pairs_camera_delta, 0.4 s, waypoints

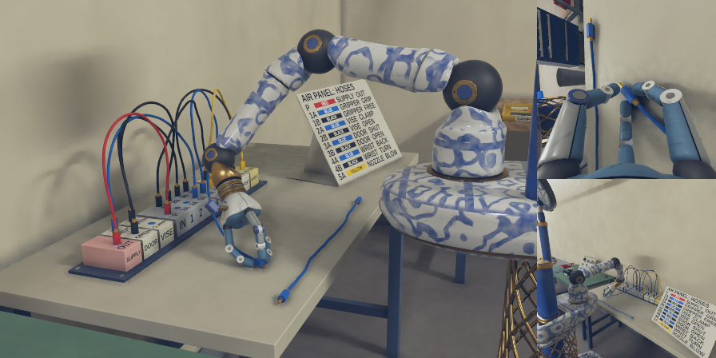R -22 165 1291, 36 84 -41, -32 52 79, 21, tips 0 -20 146, 17 8 146, -16 8 145. Base. Camera 530, -3 -96 -27

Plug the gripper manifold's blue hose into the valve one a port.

position x=+1 y=+5 z=+1 rotation rx=+0.1 ry=+0.0 rz=+0.0 grip=-5 thumb thumb_x=+0 thumb_y=+5 thumb_z=+0 index index_x=-4 index_y=+0 index_z=+0 middle middle_x=+4 middle_y=+0 middle_z=+2 | base forward=+0 left=+0 turn_left=+0.0
